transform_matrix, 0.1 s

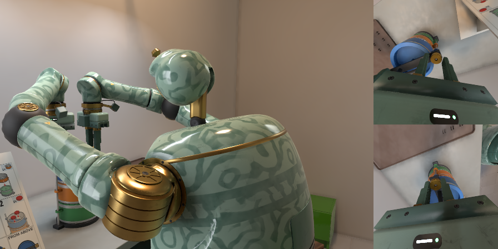R 593 -119 228, 0 0 -100, -100 10 0, 26. L 593 32 236, 0 0 -100, 59 80 0, 34. Base. Camera -214 641 462, 50 -86 -14, -86 -50 1
right matrix: -0.097 -0.995 -0.003 0.593 -0.995 0.097 -0.005 -0.119 0.005 0.003 -1.000 0.228; gripper: 0.026
left matrix: -0.804 0.595 -0.002 0.593 0.595 0.804 -0.002 0.032 0.001 -0.003 -1.000 0.236; gripper: 0.034
base: 0.000 0.000 0.000

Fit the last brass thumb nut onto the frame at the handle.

right matrix: -0.516 -0.857 0.002 0.593 -0.857 0.516 -0.012 -0.119 0.009 -0.008 -1.000 0.227; gripper: 0.000
left matrix: -0.799 0.601 -0.003 0.594 0.601 0.799 -0.002 0.033 0.001 -0.003 -1.000 0.226
